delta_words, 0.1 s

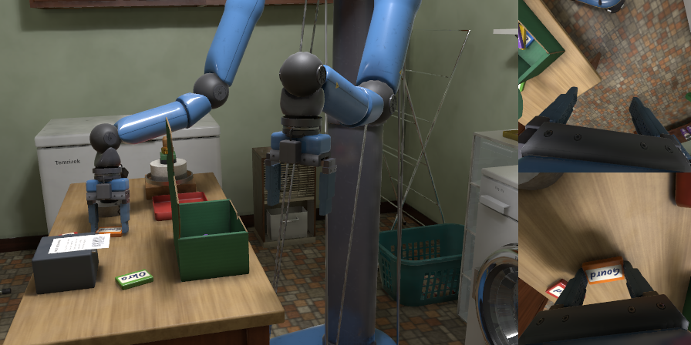R -382 485 1231, 1 98 -21, 100 0 2, 65. L 63 308 888, -4 100 -7, 84 -1 -55, 94. Base. Camera 1351, -1 27 96, 100 2 0

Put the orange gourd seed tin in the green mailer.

R right 7 up 27 away 8 tipaway 0 close 10 B500500500
